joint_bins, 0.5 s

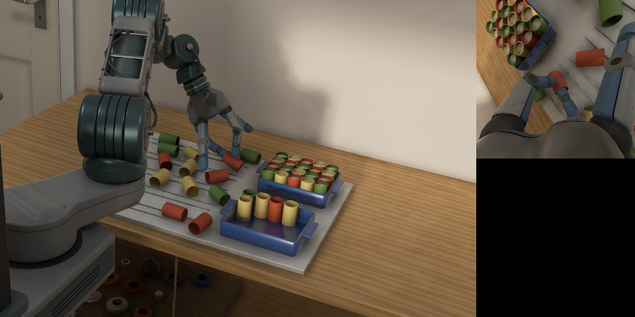R joints 22 -42 50 80 56 50 -111, 643 -120 57, -3 -57 -82, 5 82 -57, 3, tips 0 -11 158, 124 0 138, 0 11 158, -124 0 138. Torso joints 536. Base. Camera -736 -620 764, 85 29 -44, 37 -93 9

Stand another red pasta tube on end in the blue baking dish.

137 119 111 131 133 137 116 0 128 130 128 123 128 132 128 125 127 130 128 130 127 128 128 128
